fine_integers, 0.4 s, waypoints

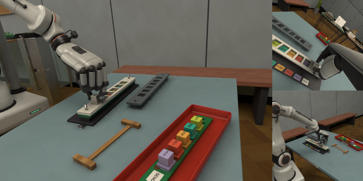R 534 171 921, 0 0 -100, 98 19 0, 8, tips 21 47 176, 22 89 178, 9 64 89, -14 61 79, -31 59 72. Base. Camera 1041 -253 1182, -56 74 -37, 82 57 -9
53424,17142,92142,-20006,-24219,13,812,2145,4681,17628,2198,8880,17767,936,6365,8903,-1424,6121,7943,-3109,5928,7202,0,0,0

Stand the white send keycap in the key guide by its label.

53354,17155,91196,-20024,-24214,14,0,2272,5496,17385,2314,8114,17563,932,6369,8896,-1444,6159,7898,-3040,5903,7280,-13,-2,-1
